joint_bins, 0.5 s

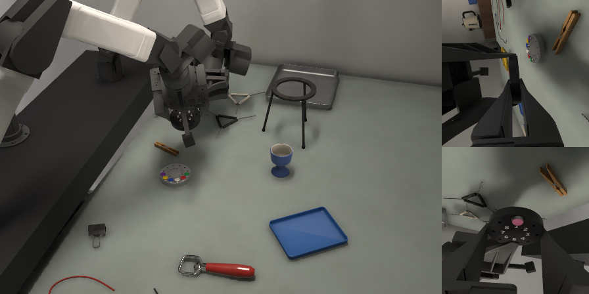R joints 55 40 84 27 59 -48, 307 161 100, -17 65 -74, -94 -34 -7, 69. L joints -13 28 131 39 19 -18, 296 194 102, 11 -94 -32, -4 32 -95, 12. Camera 647 -751 728, -22 77 -60, 97 25 -3

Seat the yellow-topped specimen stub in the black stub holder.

128 128 127 128 127 127 255 128 128 128 128 128 128 6
